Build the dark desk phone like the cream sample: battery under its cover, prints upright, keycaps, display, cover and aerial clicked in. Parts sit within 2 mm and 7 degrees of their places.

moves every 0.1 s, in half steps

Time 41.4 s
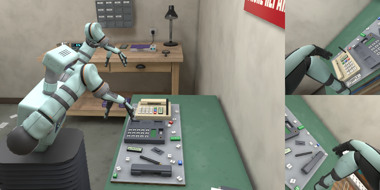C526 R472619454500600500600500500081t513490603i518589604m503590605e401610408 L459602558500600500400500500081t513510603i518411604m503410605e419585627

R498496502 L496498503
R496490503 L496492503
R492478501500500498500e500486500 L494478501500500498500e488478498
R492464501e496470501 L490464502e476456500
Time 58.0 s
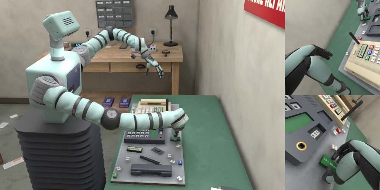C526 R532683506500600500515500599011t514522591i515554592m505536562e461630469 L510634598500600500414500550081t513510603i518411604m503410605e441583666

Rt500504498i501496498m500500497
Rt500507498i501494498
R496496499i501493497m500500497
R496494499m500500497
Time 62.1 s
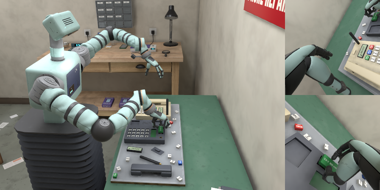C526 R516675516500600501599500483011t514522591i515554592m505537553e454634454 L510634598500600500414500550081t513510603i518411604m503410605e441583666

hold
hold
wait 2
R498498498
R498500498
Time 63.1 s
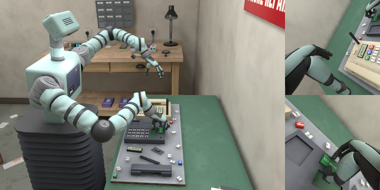C526 R516677516500600501599500483011t514522591i515554592m505537553e453635454 L510634598500600500414500550081t513510603i518411604m503410605e441583666

R498504500
R498500500
R498498498
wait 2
Rt500505497i501495498
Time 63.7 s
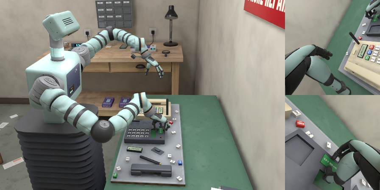C526 R516678516500600501599500483011t514522591i515554592m505537553e453635455 L510634598500600500414500550081t513510603i518411604m503410605e441583666

Rt500502499i500498499
Rt500499500i500501500
Rt500498500i500501500
Rt500497500i500502500
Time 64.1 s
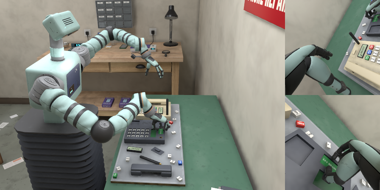C526 R516678516500600501599500483012t514522591i515555592m505537553e453635455 L510634598500600500414500550081t513510603i518411604m503410605e441583666

Rt499495500i499506500m500499503
Rt499497500m500499506
Rt500499500m500499506
R498496498m500500505
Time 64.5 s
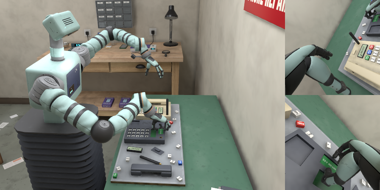C526 R516678516500600501599500483018t514518591i514560592m505536558e453635455 L510634598500600500414500550081t513510603i518411604m503410605e441583666

R498488498m500500504
R498480498
R498484498m500500502
hold
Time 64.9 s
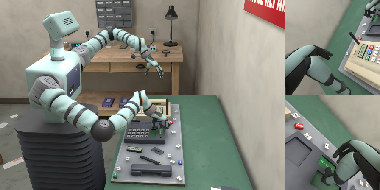C526 R516676516500600501599500483018t514518591i514561592m505536562e454634454 L510634598500600500414500550081t513510603i518411604m503410605e441583666

hold
hold
R506486487500506500500t500502499i500499499
R517478470500514500500t500505498i501495498
R527482450500526500500t500502500i500498500
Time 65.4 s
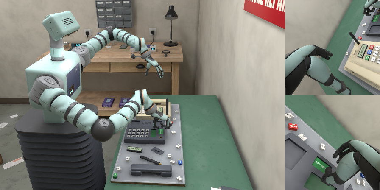C526 R518674513500600501598500478016t514520590i514559591m505536562e454633454 L510634598500600500414500550081t513510603i518411604m503410605e441583666

R535488437500538500500t500502499i500497499
R540494430498546500500t501507498i501493498m500500498
R541500427498548498500t500501500i500500501m500500501
R539506434498544498500t501504499i501495499m500500499e510490512
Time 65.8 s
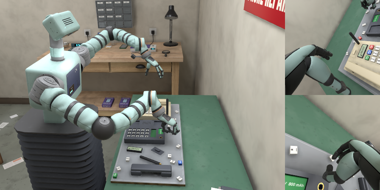C526 R525673500500600501588501452009t514524589i515554590m505536561e455631454 L510634598500600500414500550081t513510603i518411604m503410605e441583666

R532512443498536500500t500498502i500502502m500500501
R521520459498522500500t500498501i500501501
R512524477500512498500
R504516489
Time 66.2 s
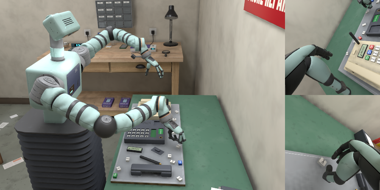C526 R532677489499600500574501433010t514523590i515555592m505536562e456631457 L510634598500600500414500550081t513510603i518411604m503410605e441583666

hold
hold
hold
R502504502
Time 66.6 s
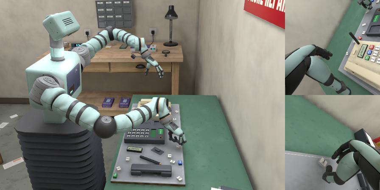C526 R533678488500600500574500432011t514523590i515556592m505536562e456631457 L510634598500600500414500550081t513510603i518411604m503410605e441583666

R509510504
R509512504500502500500
R504512501
R500512502
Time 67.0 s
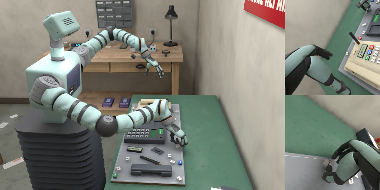C526 R535682489500600500573500432011t514523590i515556592m505536562e457632460 L510634598500600500414500550081t513510603i518411604m503410605e441583666

R498510500
R498504498
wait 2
Rt500503500i500497500
Rt500505500i500495500
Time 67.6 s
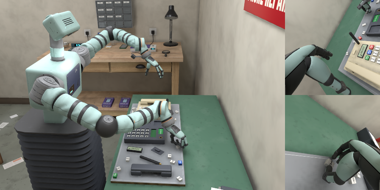C526 R535683490500600500573500432011t514523590i515555592m505536562e457633460 L510634598500600500414500550081t513510603i518411604m503410605e441583666

Ri500495500
Ri500495500
Ri500495500
Rt500499500i500497500
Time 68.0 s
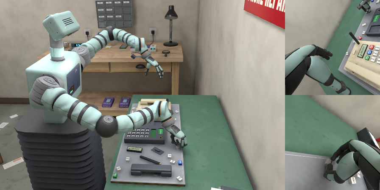C526 R535683490500600500573500432004t514527591i515551592m505536562e457633460 L510634598500600500414500550081t513510603i518411604m503410605e441583666

Rt500499499i500498498
Rt501502498i501496497m500500498
Rt501505497i501495497m500500497
R498494498i501496498
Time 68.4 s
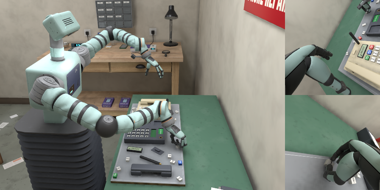C526 R535683490500600500573500432005t515525590i515549591m506536560e457633460 L510634598500600500414500550081t513510603i518411604m503410605e441583666

R498490498t501507497i501494498m500500497
R498484498m500500497
R498480498
R498486498m500500497
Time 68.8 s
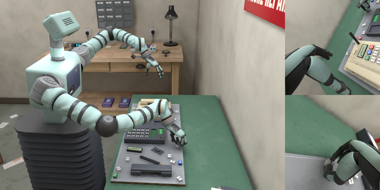C526 R535681489500600500573500432004t515526590i515549592m506536557e457632460 L510634598500600500414500550081t513510603i518411604m503410605e441583666

hold
hold
R491476504500498500500m500500498
R480456512500494500500
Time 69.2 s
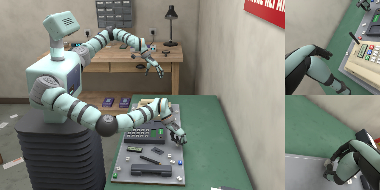C526 R534679490500600500574500432004t515526590i515549592m506536555e457631459 L510634598500600500414500550081t513510603i518411604m503410605e441583666

R460454526500484500500
R438462540500476500500e489494472
R426472548500470500500m500501499
R420484553500464502500
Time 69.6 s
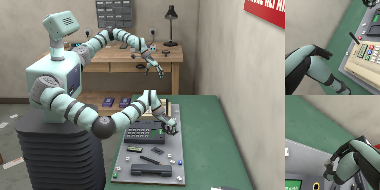C526 R525671497501600500582499443004t515526590i515549592m506536554e454630453 L510634598500600500414500550081t513510603i518411604m503410605e441583666

R419492556498460502500
R419498556498460502500
R418500554500464502500
R420502553500466502500
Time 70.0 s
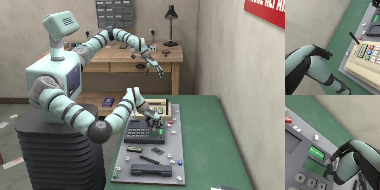C526 R508670509501600499595499469005t515526590i515549592m506537553e451633449 L510634598500600500414500550081t513510603i518411604m503410605e441583666

R430504548500472502500
R442508539500480502500
R462516525500490502500
R482522512500496502500
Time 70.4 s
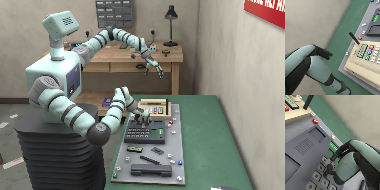C526 R493672519500600499599500487005t515526590i515549592m506537553e450636451 L509634598500600500414500550081t513510603i518411604m503410605e441583666

R492514503
hold
hold
hold
R500502498500502500500
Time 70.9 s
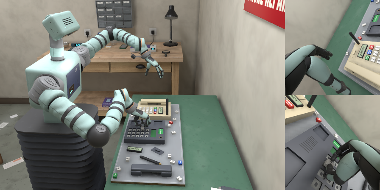C526 R493675520500600499599500488005t515526590i515549592m506537553e450638451 L510634598500600500414500550081t513510603i518411604m503410605e441583666

R499504496
R500504498
R500502498
R498500498
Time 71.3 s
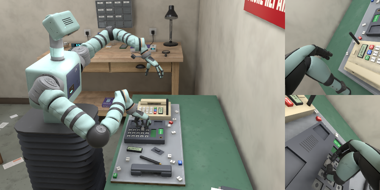C526 R493676520500600499599500487005t515526590i515549592m506537553e449638451 L510634598500600500414500550081t513510603i518411604m503410605e441583666

R498500498
R498502498
hold
hold
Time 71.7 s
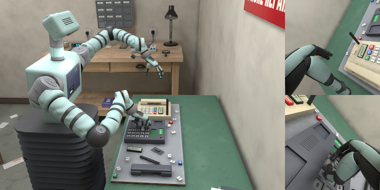C526 R493677519500600499599500487005t515526590i515549592m506537553e449639451 L510634598500600500414500550081t513510603i518411604m503410605e441583666

R498498498
hold
hold
R498502498t501508497i502492495
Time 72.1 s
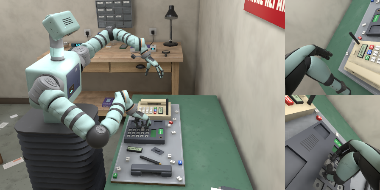C526 R493677519500600499599500487005t515526590i515549592m506537553e449639451 L510634598500600500414500550081t513510603i518411604m503410605e441583666

R498506498t501513494i502488492m500500501
R498512498t502516493i503486491
R498518500t502516492
R498518500t502515493m500500499
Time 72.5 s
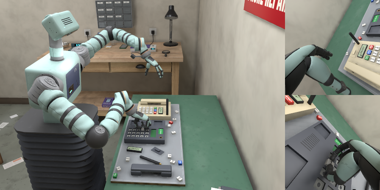C526 R493678520500600499599500487005t513526590i516549591m506537554e449639451 L509634598500600500414500550081t513510603i518411604m503410605e441583665

R497514496i502485492
R499504494
R499492494
R497490496
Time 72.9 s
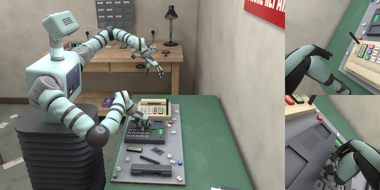C526 R493677520499600499599501487005t513526591i516549592m506537552e449639451 L510634598500600500414500550081t513510603i518411604m503410605e441583665

R497492496500502498500t503516492
hold
hold
Rt502513494i502489493
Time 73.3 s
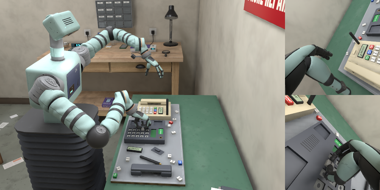C526 R493677520500600499599500486005t513526591i516548593m506537552e449639451 L510634598500600500414500550081t513510603i518411604m503410605e441583666

Rt501504498i501496498
Rt500499500i500501500
R497492496t500498500
R498486498t500497500i500503500
R497480496500498500500t500496500i499507500m500500502
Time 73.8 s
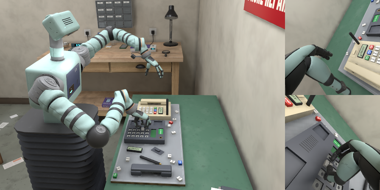C526 R493675519500600499599500486007t513524591i516550593m506537552e449639451 L509634598500600500414500550081t513510603i518411604m503410605e441583666

R494474487500492500500t500493500i499510499m500500505
R489472474500484500500t501496499m500498506
R481478455500472500500m500499506
R477484439500458500500t501501500i499501500m500500505
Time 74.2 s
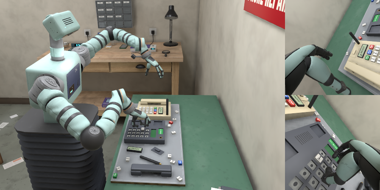C526 R490671512500600499600500503016t514519590i515559592m506536559e446635443 L510634598500600500414500550081t513510603i518411604m503410605e441583666

R473488434500448500500t500501500m500501504
R473492432500442502500
R475496433500438502500
R476498437500436500500
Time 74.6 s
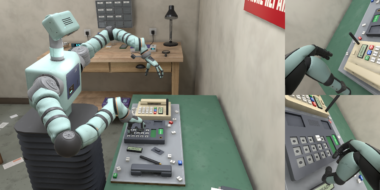C526 R485670498500600499588501547015t514520591i514559592m506537562e429627424 L509634598500600500414500550081t513510603i518411604m503410605e441583666

R477498439500434500500
R477498441500434502500
R479496441502436502500
R479498441502436502500
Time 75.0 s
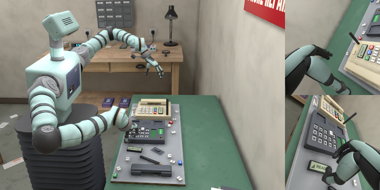C526 R480669484500600499556500583015t514520591i514559592m506537562e417616415 L509634598500600500414500550081t513510603i518411604m503410605e441583666

R479498441500434500500
R477498441500434500500
R477500441500436502500
R475504440500436502500
